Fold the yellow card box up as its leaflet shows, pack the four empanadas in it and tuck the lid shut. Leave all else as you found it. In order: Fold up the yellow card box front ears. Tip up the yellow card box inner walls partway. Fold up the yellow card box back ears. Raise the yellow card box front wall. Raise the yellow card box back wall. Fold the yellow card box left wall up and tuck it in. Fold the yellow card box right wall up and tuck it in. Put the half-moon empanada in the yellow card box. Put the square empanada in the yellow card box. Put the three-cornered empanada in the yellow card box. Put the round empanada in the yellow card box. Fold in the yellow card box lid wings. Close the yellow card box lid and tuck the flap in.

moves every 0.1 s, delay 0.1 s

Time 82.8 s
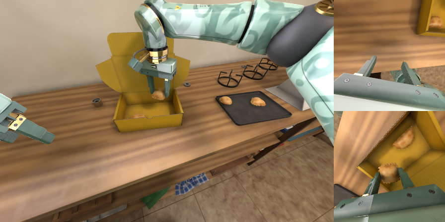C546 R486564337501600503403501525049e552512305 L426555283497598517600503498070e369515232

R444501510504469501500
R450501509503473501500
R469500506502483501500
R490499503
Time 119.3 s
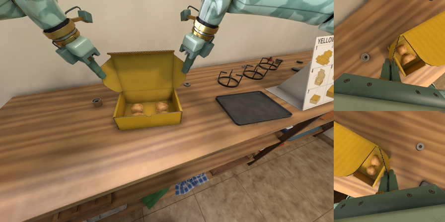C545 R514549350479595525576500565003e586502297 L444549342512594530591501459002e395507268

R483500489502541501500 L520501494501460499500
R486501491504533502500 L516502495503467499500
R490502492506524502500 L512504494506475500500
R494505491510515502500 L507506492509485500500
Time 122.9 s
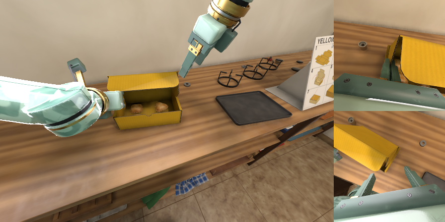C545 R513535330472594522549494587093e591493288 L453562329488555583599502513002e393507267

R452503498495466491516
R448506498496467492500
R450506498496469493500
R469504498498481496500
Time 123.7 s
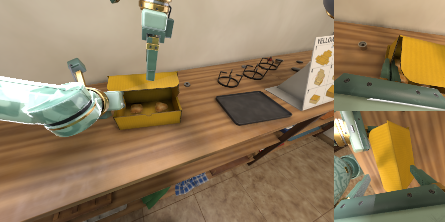C545 R487537329483598497486500599110e559493296 L453562329488555583599502513002e393507267

R501516503
R502531506500499500500
R502533505
R500526501
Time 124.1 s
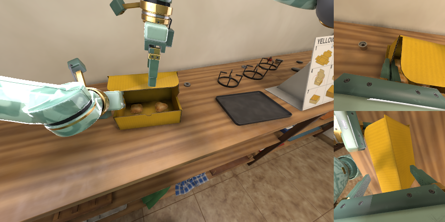C545 R487545331483598497485500599110e561498299 L453562329488555583599502513002e394507267

R500518499
R500511498
R500506498
L500501500499500499518
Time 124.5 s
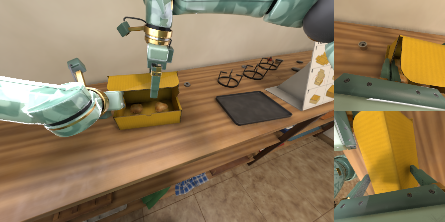C545 R487553330483598497485500599110e563501301 L453562329488555583599502513002e394507267

hold
hold
hold
L500500497499500500500
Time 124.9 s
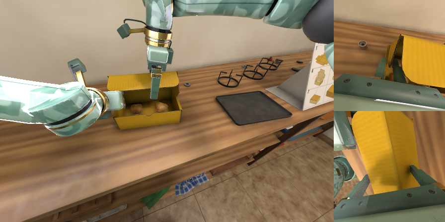C546 R487553330483598498485500599110e563501301 L453563329489556582599501513020e393507267

L502507488493499499500
L501512479487499497504
L488503481486499494500
L473490487487499492505e466507467
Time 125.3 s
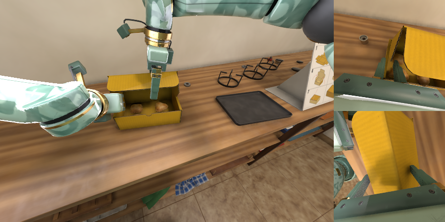C546 R487553330483598497485500599110e563501301 L452566323490567574599500514024e389509264

R500499499 L464481492487500490500e461508456
R500500499 L459478495487500490505e466509455
R501503496 L455481499485501493500
R502505493 L453486502482501496506
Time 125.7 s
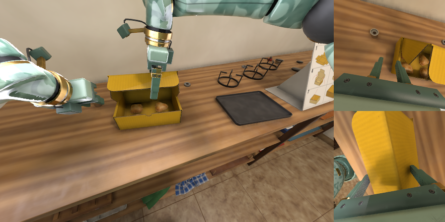C545 R487553330483598498485500599110e563501301 L436558320500581559598489516034e375513246

R502508491 L452491503479502499500
R501509491 L455493504479502500500
R501510491 L472495502487501500500
R502510491
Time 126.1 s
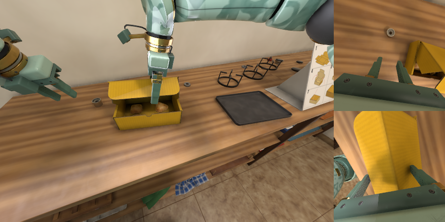C546 R488556327483598498485499599110e565502301 L416554322504594534598490516040e374512243

R501509493
R501508495 L500500500
R501506497 L500500500500500501500
R500505498500500500500
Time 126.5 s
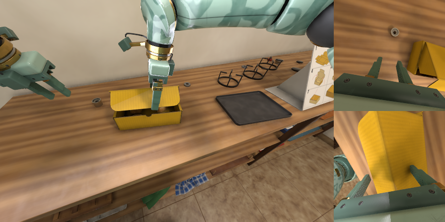C545 R488559324483598498485499599110e567503302 L415554322504595532598491516040e374512244

R500504503502500500500
R499505508505500500489
R499506510509500501500
R499506508513500502473
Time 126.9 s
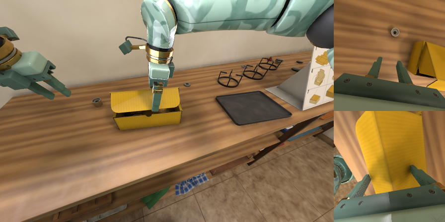C545 R488560327482598506485492599104e567502301 L415554321503595532598491516040e374512244

R500507505512500502500
R499505505511499502489e505494496
R499504505511499502500e503495497
R500503504510500501490e503497498
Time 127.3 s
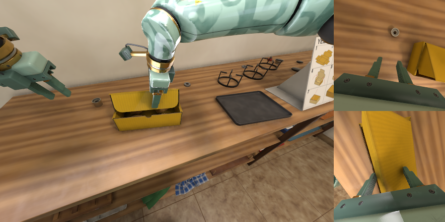C546 R487563329479595524485473595071e570500300 L415554322503595532598491516040e374512244

R500503503508500501500e502497498
R500504500504500501493
R501506499502500500500
R501509496
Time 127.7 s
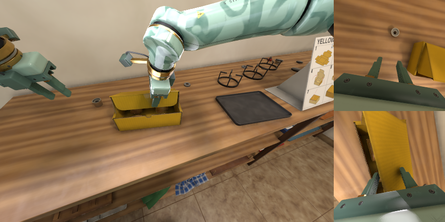C545 R487564330477591533486463592057e570500300 L415555322503595532598491516040e374512244

R501512496499500500500
R501512496
R501509498
R501507499500500500496
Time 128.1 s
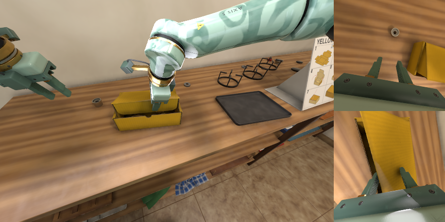C545 R487568329477591534486462591057e570501300 L415555322503595532598491516040e374512244

R501504500500500500509
R501503500499500500490
R500502500499501500497
hold
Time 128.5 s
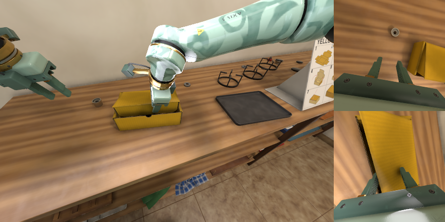C545 R487569329476591535486461591051e570501300 L415555322503595532598491516040e374512244

R500502499499500499500
hold
hold
hold
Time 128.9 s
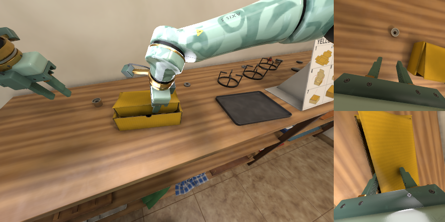C545 R487569329477591535486461591057e570501300 L415555322503595532598491516040e374512244

hold
R500499493491501499509
R499498487484502498500
R499499488483501498500
R501501491483500498509
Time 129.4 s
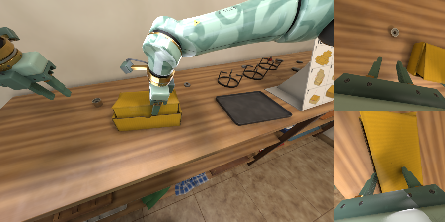C545 R487569325480596519487478597068e569503301 L415555322503595532598491516040e374512244

R501503494483500498500
R500504496484500498500
R500507497490500499500
R500510498
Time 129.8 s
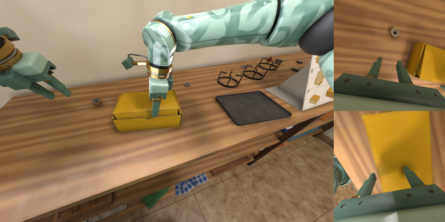C546 R488570323483598499487499599077e567507304 L415555322503595532598491516040e374512244

R500511499
R500510499
R500506499
hold
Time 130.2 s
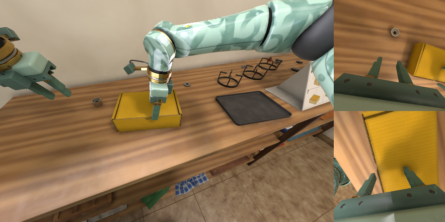C545 R487573323482598499487499599077e567508304 L415555322503595532598491516040e374512244

R500503499
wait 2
R501489499
R503475499499501500500
R510470499500504500500
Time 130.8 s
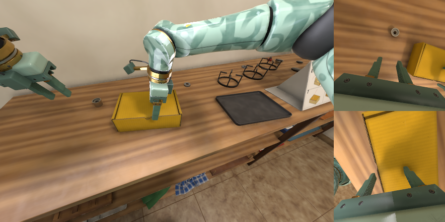C546 R488570323483598499487499599077e567506303 L415555322503595532598491516040e375512244

R520474500501508500500
R533479501502513501500
R543483501504518501500
R549485501505520500500
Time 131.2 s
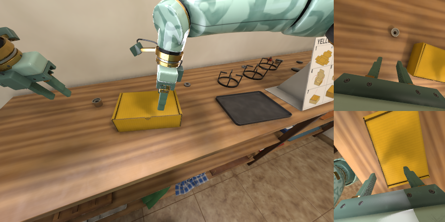C546 R499560324482598504503496600077e581501298 L415555322503595532598491516040e375512244

R551486500504521500500
R552487501504522501500e545494473
R553487501504522501500
R553486500504521500500e539504474
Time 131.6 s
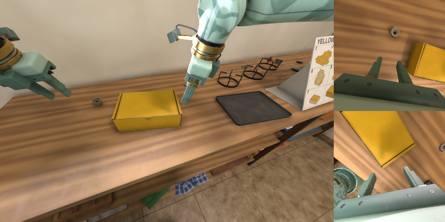C546 R521554324483597517535490593077e600499287 L415555322503595532598491516040e374512244

R549487500504520499500e535513480
R529492500502512499500e520511490
R510498501
R501500500500501499500
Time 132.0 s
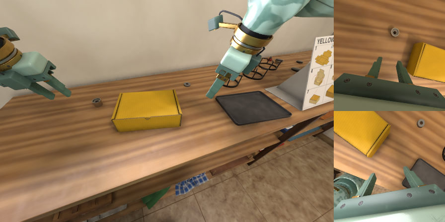C545 R538549325487596525555486582077e610503281 L415555322503595532598491516040e374512244

hold
hold
R500499500
hold
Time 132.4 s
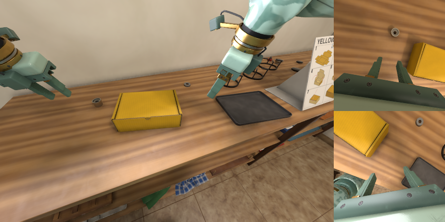C545 R538550325488596525556486582077e610503281 L415555322503595532598491516040e374512244

hold
hold
hold
hold
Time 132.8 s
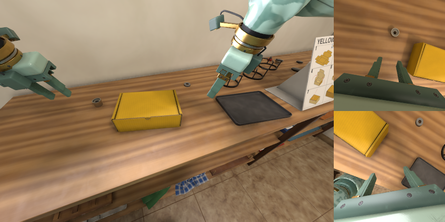C545 R538549325488596525556486582077e610503281 L415555322503595532598491516040e374512244

hold
hold
hold
hold
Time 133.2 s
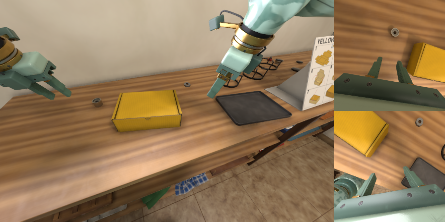C545 R538549325488596525556486582077e610503281 L415555322503595532598491516040e374512244

done
